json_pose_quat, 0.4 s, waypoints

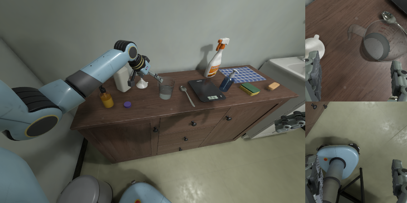R 509 -241 975, -5 0 -100, 0 -100 0, 104. L 549 338 939, 59 -10 -80, -5 -100 8, 104. Camera 136 46 1283, 56 40 -73, 57 -82 0
{"right": {"position": [0.509, -0.241, 0.975], "rotation": [0.002, -1.000, 0.000, 0.023], "gripper": 0.104}, "left": {"position": [0.549, 0.338, 0.939], "rotation": [0.048, 0.949, -0.013, 0.311], "gripper": 0.104}}

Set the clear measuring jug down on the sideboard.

{"left": {"position": [0.569, 0.380, 0.940], "rotation": [0.092, 0.899, -0.216, 0.369]}}
